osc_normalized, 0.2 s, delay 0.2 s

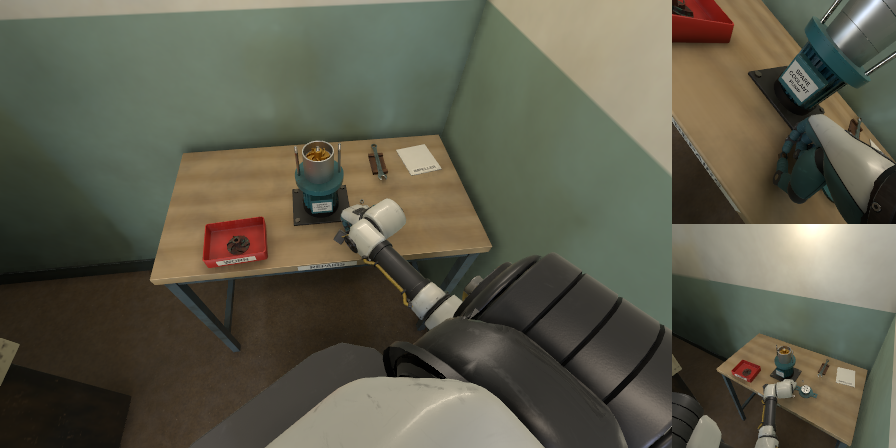R 424 -375 -4, 0 0 -100, 99 -15 0, 1, tips 18 34 107, 19 58 108, 6 44 69, -10 40 62, -21 39 56. Base. Head -36 54. Camera 52 -47 732, 48 -35 -81, -59 -81 0

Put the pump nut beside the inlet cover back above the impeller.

[0.001, -0.002, 0.080, 0.000, 0.000, 0.000, 1.00, 0.000, 0.000, 0.000, 0.000, 0.000, 0.000, 0.000, 0.000, 0.000, 0.000, 0.000, -0.006, -0.003, -0.001, -0.010, 0.000, 0.000, 0.000, 0.000, 0.000]
